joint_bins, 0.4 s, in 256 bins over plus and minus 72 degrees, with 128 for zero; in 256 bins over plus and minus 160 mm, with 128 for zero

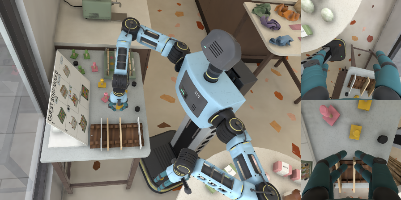R joints 102 51 -109 118 -88 79 84, 411 -175 958, -1 -1 -100, -95 31 0, 17, tips 19 -17 132, 19 17 131, -19 16 131, -19 -16 131. L joints 95 84 -82 133 -81 99 46, 345 297 1050, 0 0 -100, 100 -5 0, 112, tips 19 66 131, 19 -66 131, -19 -66 131, -19 66 131. Torso joints 723. Base. Camera 691 454 2031, -35 -46 -81, -90 41 16

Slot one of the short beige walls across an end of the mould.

122 102 130 111 128 125 138 40 128 128 128 128 128 128 128 128 128 128 128 128 128 128 128 128 128 128 128 255 128 128 128 128 128 128 128 128 128 128 128 128 130 128 128 128
